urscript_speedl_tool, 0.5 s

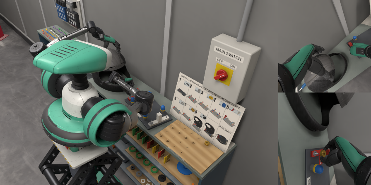R -65 1017 1287, 43 90 -8, 18 0 98, 11, tips 15 29 124, 15 65 125, 7 45 63, -10 42 56, -22 42 51. L -185 784 1400, -1 100 0, -86 -1 -51, 96, tips 15 12 123, 21 -106 124, 4 -106 125, -13 -107 122, -28 -104 102. Base. Camera 1095, 0 62 78, 100 0 0

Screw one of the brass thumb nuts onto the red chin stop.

speedl(in_tool([0.009, -0.002, 0.019, 0.00, 0.00, 0.00]), a=5) # right
rq_move(255) # right
set_thumb([0.000, 0.000, 0.000]) # right
set_index([0.000, 0.000, 0.000]) # right
set_middle([0.000, 0.000, 0.000]) # right
set_ring([0.000, 0.000, 0.000]) # right
set_little([0.000, 0.000, 0.000]) # right
speedl(in_tool([0.000, 0.000, 0.000, 0.00, 0.00, 0.00]), a=5) # left
rq_move(0) # left
set_thumb([0.000, 0.000, 0.000]) # left
set_index([0.000, 0.000, 0.000]) # left
set_middle([0.000, 0.000, 0.000]) # left
set_ring([0.000, 0.000, 0.000]) # left
set_little([0.000, 0.000, 0.000]) # left
set_base([0.000, 0.000, 0.000])
